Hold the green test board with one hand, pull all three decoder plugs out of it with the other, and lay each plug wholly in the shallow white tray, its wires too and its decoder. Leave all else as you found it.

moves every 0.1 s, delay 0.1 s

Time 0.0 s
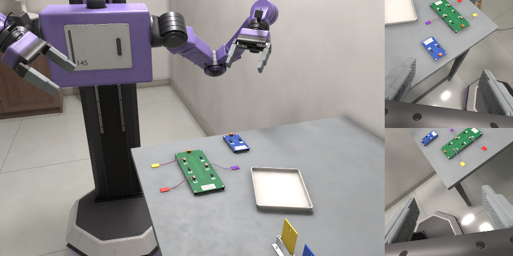C528 R423570443576565504489518402094e306536479 L541580501465564432412501547094e524603585

hold
R500502500 L500502500
R500508500e500509500 L500508500e500509500
R500517500e500518500 L500517500e500518500
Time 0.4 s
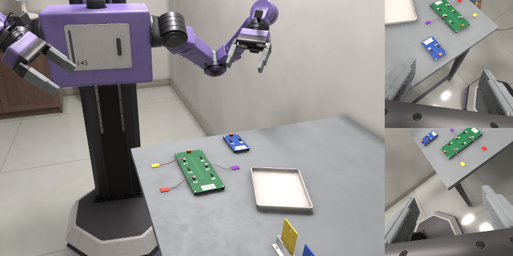C528 R423571443576565504489518402094e306536479 L541580501465564432412501547094e524604585

R500526500e500525500 L500526500e499525500
R500530500e500526500 L500530500e497527501
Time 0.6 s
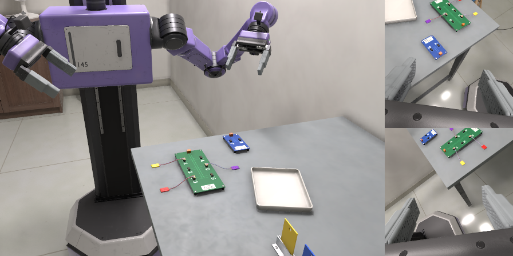C528 R423574443576565504489518402094e306541479 L541584501465564432412501547094e524608585

R500530500e500526500 L500530500e497526501
R500527500e500526500 L500527500e499525501
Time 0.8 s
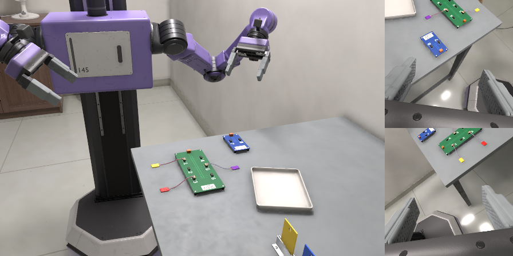C528 R423580443576565504489518402094e306545479 L541590501465564432412501547094e523613586

R500525500e500526500 L500525500e500525500
R500524500e500525500 L500524500e501525500
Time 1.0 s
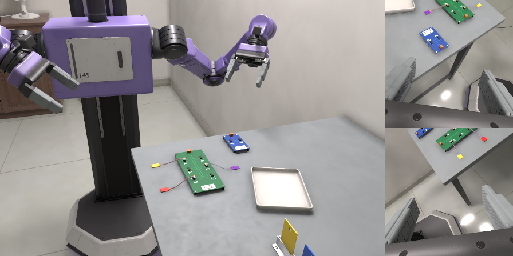C528 R423585443576565504489518402094e306550479 L541595501465564432412501547094e523618586

R500522500e500525500 L500522500e502525499
R500517500e500522501 L500517500e505522498
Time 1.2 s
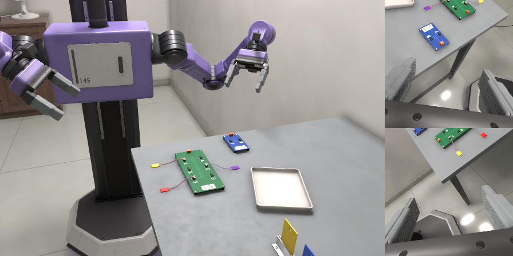C528 R423589443576565504489518402094e306555479 L541599501465564432412501547094e523622586

R500510500 L500510500
hold
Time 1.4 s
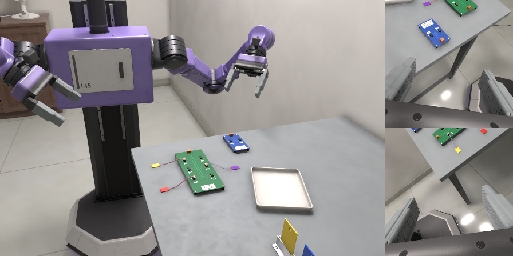C528 R423592443576565504489518402094e306558479 L541602501465564432412501547094e524626585

hold
hold
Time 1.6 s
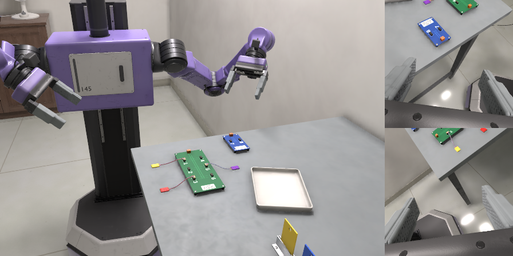C528 R423593443576565504489518402094e306558479 L541602500465564432412501547094e524626585

hold
L500500500
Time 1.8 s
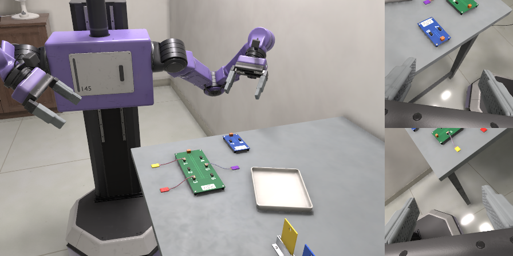C528 R423593443576565504489518402094e306558479 L541602500465564432412501547094e524626585

hold
Re498509497
Re497517494
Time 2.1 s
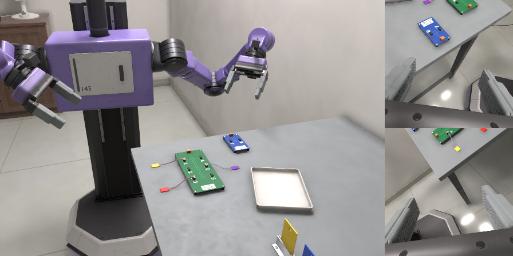C528 R423593443576565504489518402094e306559479 L541602501465564432412501547094e524626585

Re497522492
Re498522492
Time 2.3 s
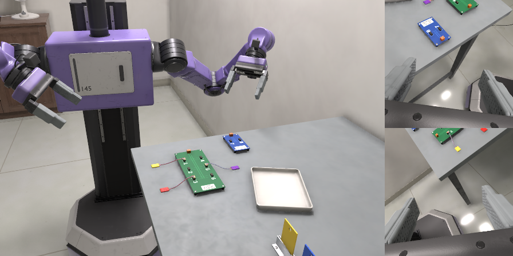C528 R423593443576565504489518402094e306563478 L541602501465564432412501547094e524626585

Re499522492
Re499521493
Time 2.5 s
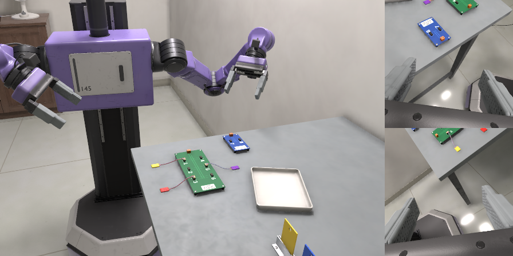C528 R423593443575566504489518402094e306566476 L541602501465564432412501547094e524626585

Re500521493
Re500520494
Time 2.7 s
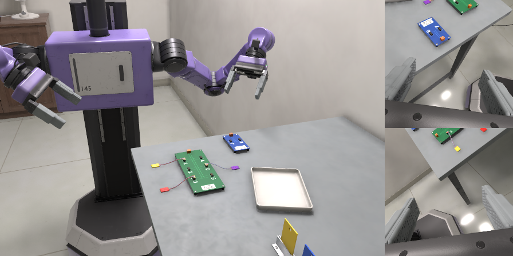C528 R423593443575565504489518402094e306570475 L541602501465564432412501547094e524626585

Re501520494
Re501521494
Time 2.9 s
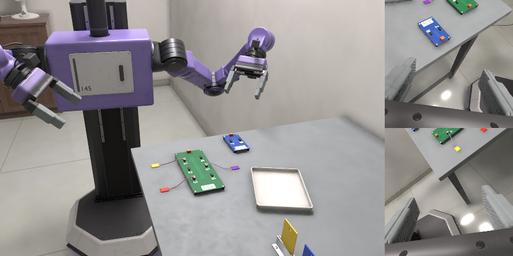C528 R423593443576565504489518402094e306574474 L541602501465564432412501547094e524626585

Re503521493
Re504520493 L499500499500500500460
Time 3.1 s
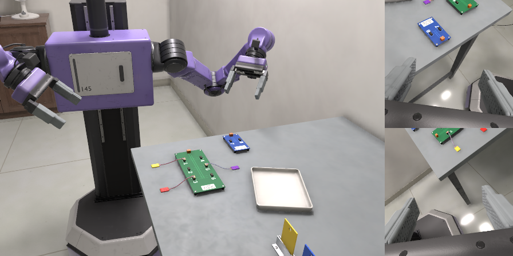C528 R423593443576565504489518402094e306578472 L541602501465564432412501547094e524626585

R508502500500503503500 L495497493502502498460
R519506500500507506500e518502480 L489493483504505495460
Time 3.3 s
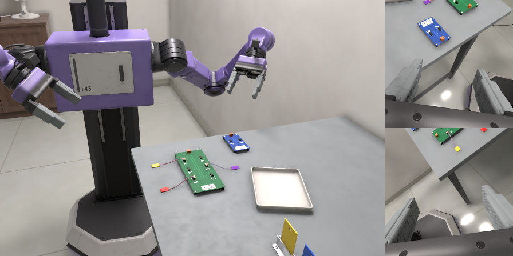C528 R423593443575566503488518402094e307580471 L541602500465565433412501547054e525625585

R532509501500512510500e530493470 L482490471507509491463
R540512502500515512500 L476488461509512489500
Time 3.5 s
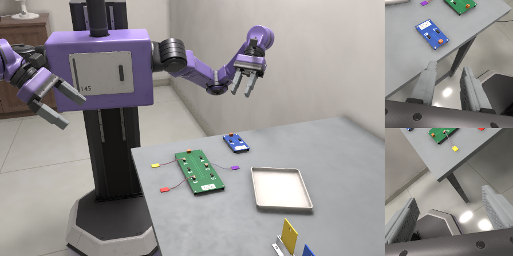C528 R428594443571570499481518403094e312580466 L538600495465569437414503551017e531622582

R545513502500517512500 L472488455511514487500
R547513502500519512500 L470489453511514487500
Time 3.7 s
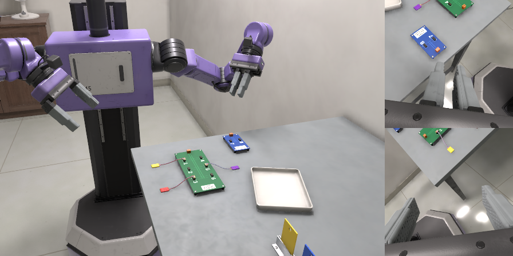C528 R436597444565576492470516406094e320577459 L533598487465576445419506559017e540614577

R549513502499520510500 L470492453511514487500
R550513502499521508500 L470495453511514487500
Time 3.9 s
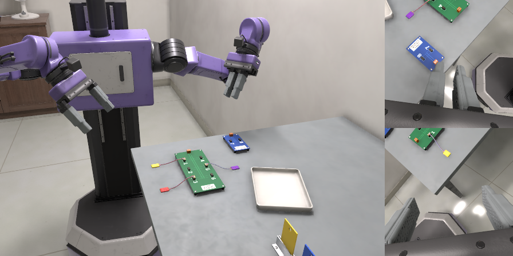C528 R445599444558580484458513410094e331572453 L528596479467583454426507566017e548604569

R552513502498521506500 L471499453511514486500
R552512502497521504500 L471502452511514486500
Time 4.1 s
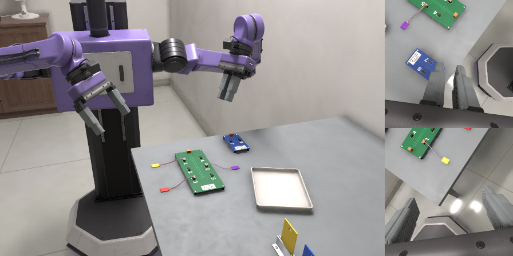C528 R455602444552582477446511417094e343568450 L522596470471589464433508573017e554592560

R551512502496522502500 L471506452510514487500
R551511502495522500500 L471509452510515487500
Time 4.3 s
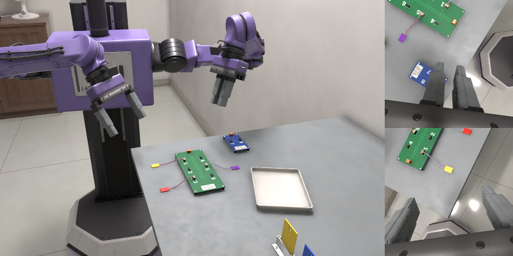C528 R464604445547583469435508424094e356564448 L517597462476593473440508580017e556578550

R550511502493521498500 L471512453510515487500
R548510501492520498500 L472515452511515487500
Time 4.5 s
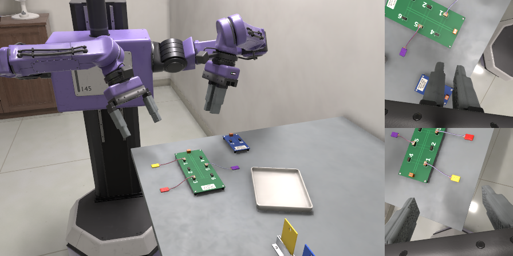C528 R473606445542581460425506434094e368561449 L512599453482597481449507586017e554566538

R546510501490520497500 L472518453510514487500
R544509500489519496500 L473521454510514488500
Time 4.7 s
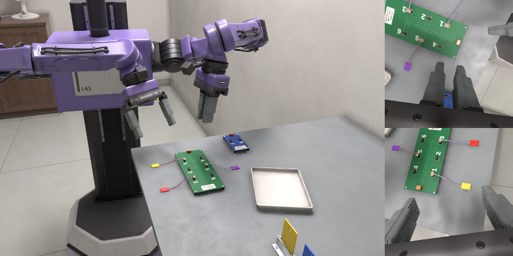C528 R482608445537579451418504443094e380560451 L507602445489599490457504590017e549557526

R543508501488518496500e561502523 L477520461508512490500
R541507500487517496500e559505527 L482516469506509492500
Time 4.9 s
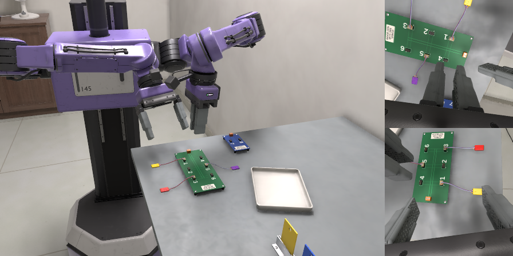C528 R489609445533574441412502453094e391559455 L503606437496600497465501594017e542552514

R536506501487516496500e553506529 L489510481503505495500
R530505500488513497500e544507527
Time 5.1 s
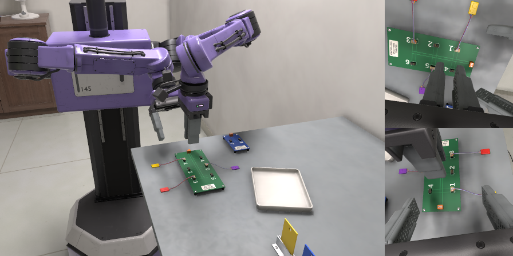C528 R497611445528568433407501462094e401560460 L500608433500600500468500595017e538550508

R519502501492508498500e528507518
R509501500496504499500
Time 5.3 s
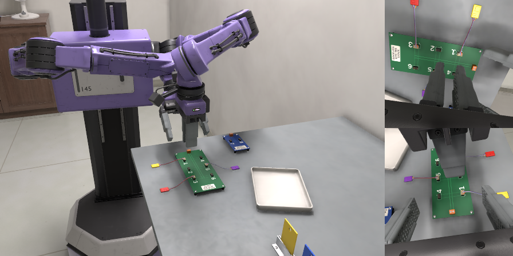C528 R501611446524564427405500468094e407562465 L500608432500600500469500595017e537550507

hold
hold
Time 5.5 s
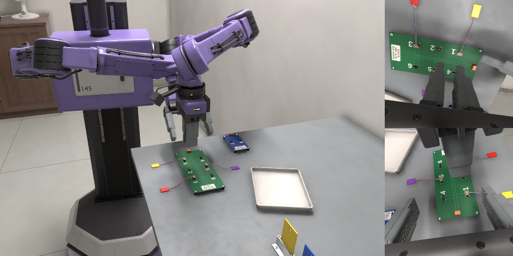C528 R502611446524563426405500469094e408562465 L500608432500600500469500595017e538550507

hold
R499509497 L498508503
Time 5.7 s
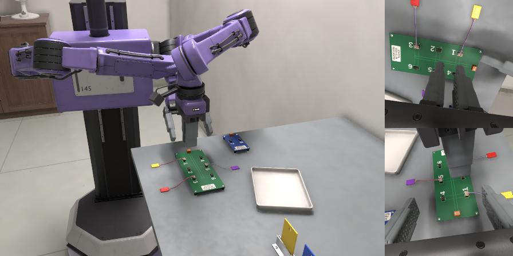C528 R501611445524563426405500469094e408562465 L500608432500600500469500595017e538550507

R497519494 L496516506
R496526492 L494522508
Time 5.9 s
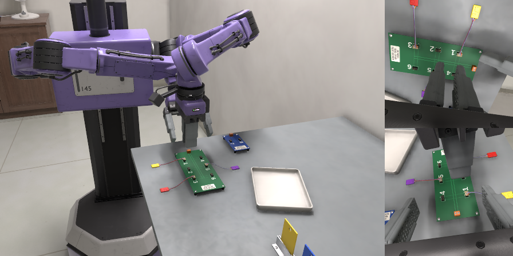C528 R501614445524563426405500469094e408564464 L499611433500600500469500595017e538551507

R497526493 L494521508
R498523496 L495518507
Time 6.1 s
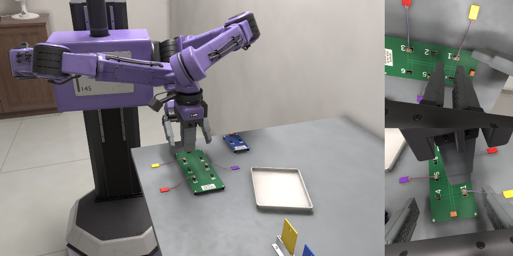C528 R501619443524563426405500469094e408566463 L498615435500600500469500595017e539553508

R499519499 L496515506
R500511500 L497511505500501500500
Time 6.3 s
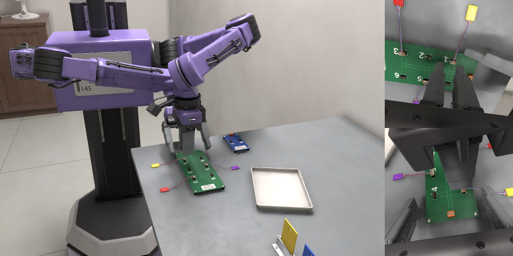C528 R500623443524563426405500469094e408568463 L498618436500600500469500595017e540554508

R500505500 L497507503
L498504502
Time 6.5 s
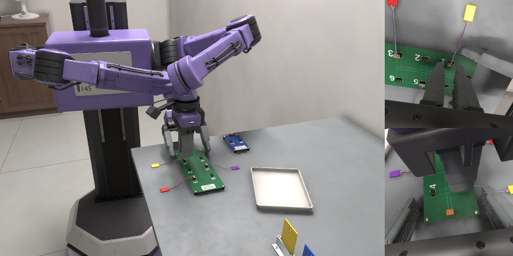C528 R500624443524563426405500469094e408569463 L497619436500600500469500595017e540554508

hold
hold
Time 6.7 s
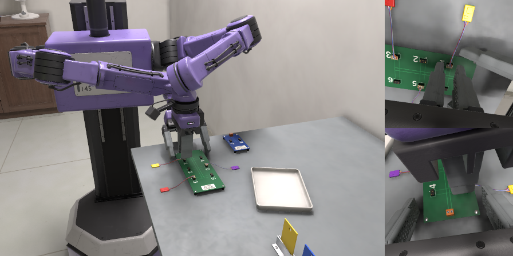C528 R500624443524563426405500469094e408569463 L497620437500600500470500595017e540554508

R500500500500500501460
R500500500500500501460
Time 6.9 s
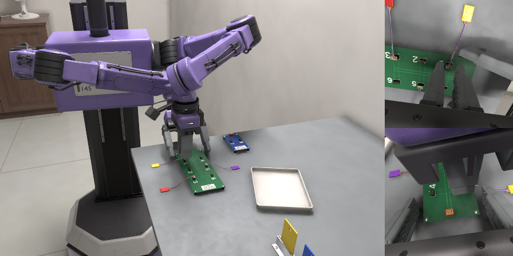C528 R500624443524563426405500469089e408569463 L497620437500600500470500595017e540554508

R500500501500500500460
R500500501500500500490
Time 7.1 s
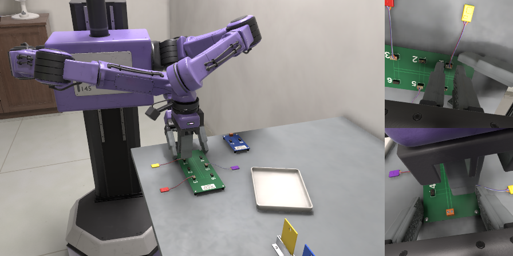C528 R500624443524563426405499469079e409569463 L497620437500600500470500595017e540554508

R500501500500500500490
R500506500501500501490
R499510500502500501500
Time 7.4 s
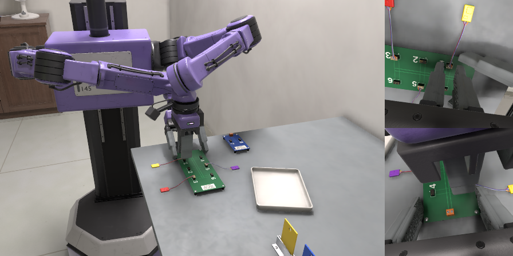C528 R500624443524563426405500469079e409569463 L497620437500600500470500595017e540554508

R499511500
L501501499
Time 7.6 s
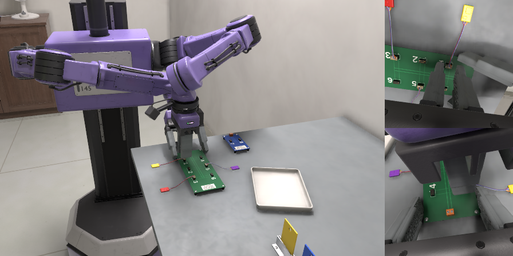C528 R500624443524563426405500469079e409569463 L497619437500600500470500595017e540554508

hold
hold
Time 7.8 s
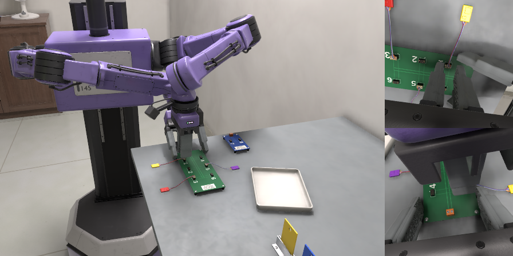C528 R500624443524563426405500469079e409569463 L497620437500600500470500595017e540554508

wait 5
L502501497
hold
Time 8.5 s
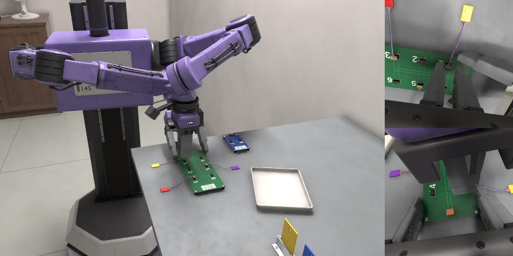C528 R500624443524562426405500469079e409569463 L497619437500600500470500595017e540555508

hold
hold
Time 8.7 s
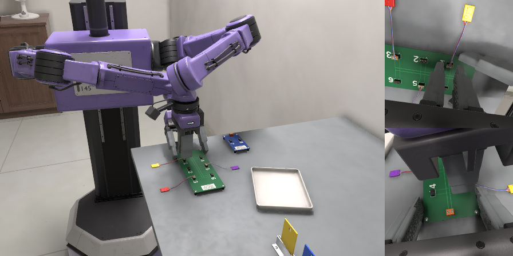C528 R500624443524562426405500469079e409569463 L497619437500600500470500595017e540555508

L500505499500499500500
L500510499
L501513500
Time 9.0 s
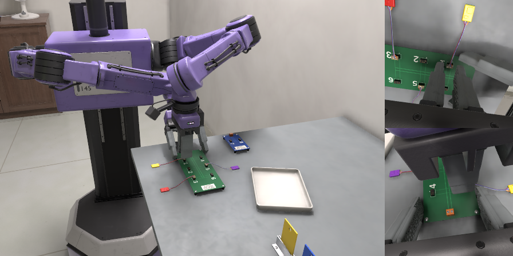C528 R500624443524562426405500469079e409569463 L497620437500600500469500595017e540555507

L501511499
L501507499
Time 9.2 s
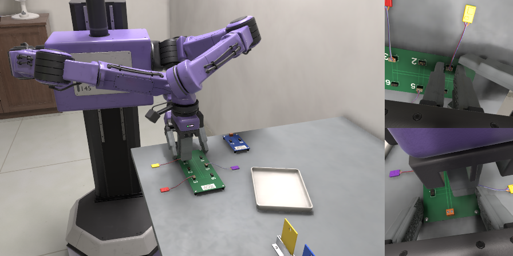C528 R500624443524562426405500469079e409569463 L497622437500600500469500595017e540556507

hold
L501502499
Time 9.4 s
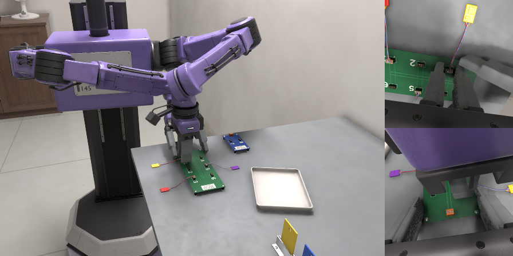C528 R500624443524563426405500469079e409569463 L497623437500600500469500595017e540556507

hold
hold
L501501498501499501483
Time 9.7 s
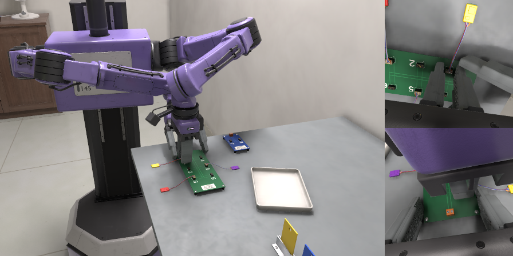C528 R500624443524563426405500469079e409569463 L497624437500600500469500595017e541556507

hold
hold
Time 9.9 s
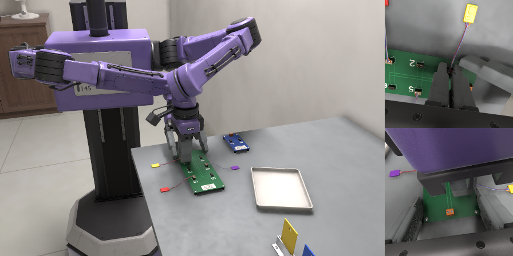C528 R500624443524563426405500469079e409569463 L497624437500600500468499595009e540556507

hold
L501500498
L501497498
L501494498
L501489498
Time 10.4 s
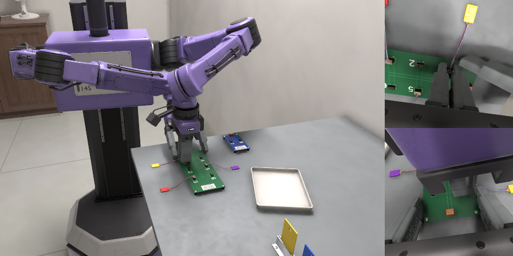C528 R500624443524563426405500469079e409569463 L497623437499600501468499595009e540556507

L501488498
hold
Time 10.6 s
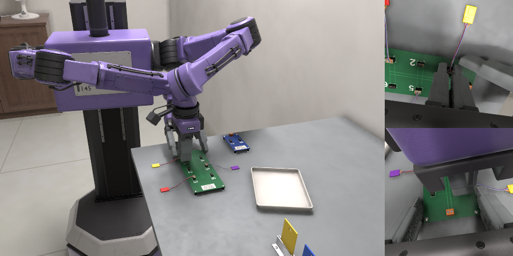C528 R500624443524563426405500469079e409569463 L497621437499600500468500595009e540555507

L501499499
hold
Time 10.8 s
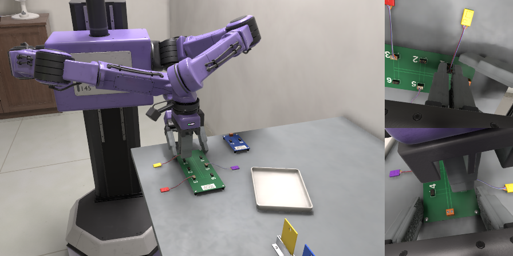C528 R500624443524563426405500469079e409569463 L497620437500600500468500595009e540555507

hold
R500506500502500501500 L500490496499498500500
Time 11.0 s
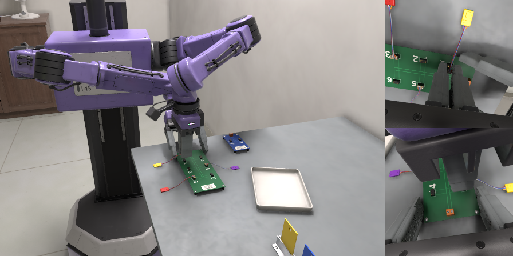C528 R500624443524563426405500469079e409569463 L497620437500600500468500595009e540555508

R500501500500500501500 L500477492499494501500
R500500500 L500462488498490501500
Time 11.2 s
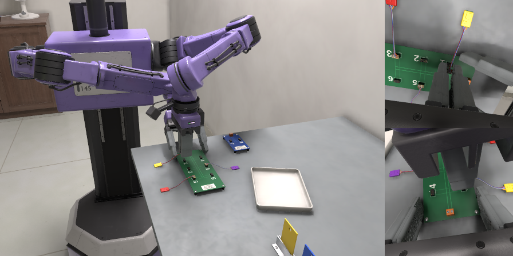C528 R500624443524563426405500469079e408569463 L497617436499600499465500594009e540554508

L503455486498487502500
R499500500500500500500 L512458483497484502500
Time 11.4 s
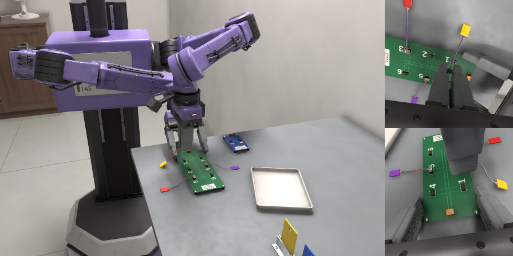C528 R500624443524563426405499469079e409569463 L497609433498600498458501591009e538551508

L522470481496481503500
L533485480496479503500
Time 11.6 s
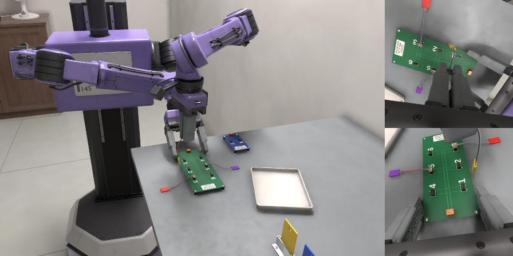C528 R500624443524563426405500469079e408569463 L500602430497600496448502586009e537549508

L540496480496478503500
L544501480496478502500
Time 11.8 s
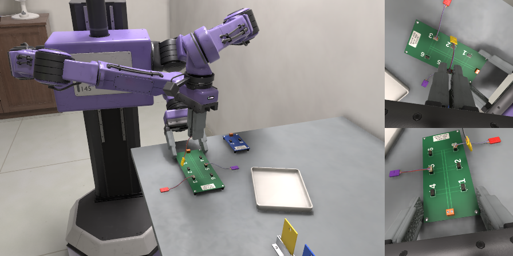C528 R500624443524563426405500469079e408569463 L507601426495600493437503578009e539550509

L544503480496479502500
R500500500 L544503480496479502500
